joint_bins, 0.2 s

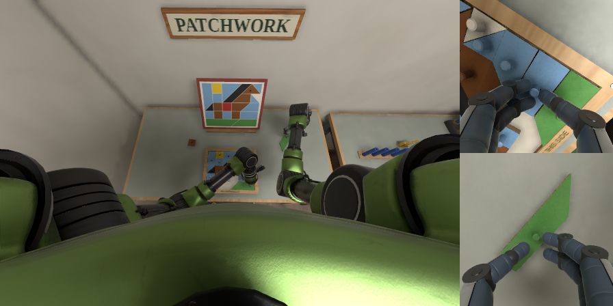R joints 15 10 88 -29 -82 -118, 519 -380 853, -3 12 -99, -22 97 12, 16, tips 0 -17 145, 12 16 146, -12 16 146. L joints -54 -2 99 33 -103 82, 264 -99 834, 12 4 -99, -92 -38 -13, 5, tips 0 11 144, 12 -15 148, -12 -8 145. Torso joints 695. Base. Head -2 69. Camera 89 -3 1674, 36 -1 -93, -4 -100 0

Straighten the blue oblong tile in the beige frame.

128 128 128 128 128 128 32 128 128 128 128 128 128 128 128 128 128 128 133 129 124 131 35 128 132 128 128 127 128 128 124 129 128 128 128 128 128 128
